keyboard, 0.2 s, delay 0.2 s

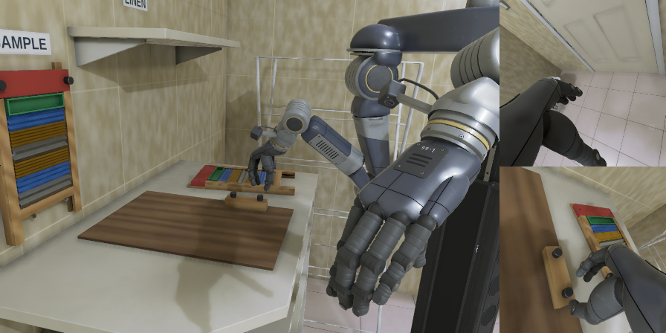R 45 341 997, 0 100 0, -56 0 83, 36, tips 15 21 124, 23 72 125, 6 72 125, -10 40 66, -21 39 60. L 142 205 334, 0 100 0, 85 0 52, 96, tips 15 12 123, 21 -106 124, 4 -106 125, -13 -107 122, -28 -104 102. Base. Camera 426, 1 28 96, 100 -4 0

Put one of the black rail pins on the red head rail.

-
